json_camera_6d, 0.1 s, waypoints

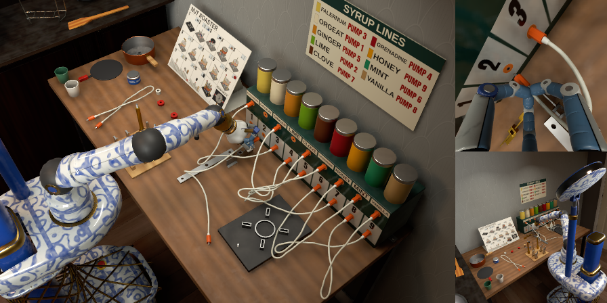R 89 -35 1707, 54 35 77, -59 80 6, 1, tips 0 -9 130, 8 1 134, -9 0 134. Base. Camera 1324, 0 -65 -76
{"arm": {"position": [0.089, -0.035, 1.707], "rotation": [0.598, 0.487, -0.636, -0.594, 0.802, 0.055], "gripper": 0.001, "thumb": [0.000, -0.009, 0.130], "index": [0.008, 0.001, 0.134], "middle": [-0.009, 0.000, 0.134]}, "base": [0.000, 0.000, 0.000]}

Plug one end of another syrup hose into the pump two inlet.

{"arm": {"position": [0.096, -0.038, 1.708], "rotation": [0.655, 0.454, -0.604, -0.574, 0.819, -0.008], "gripper": 0.008, "thumb": [0.000, 0.002, 0.123], "index": [-0.013, -0.008, 0.114], "middle": [0.015, -0.009, 0.113]}, "base": [0.000, 0.000, 0.001]}
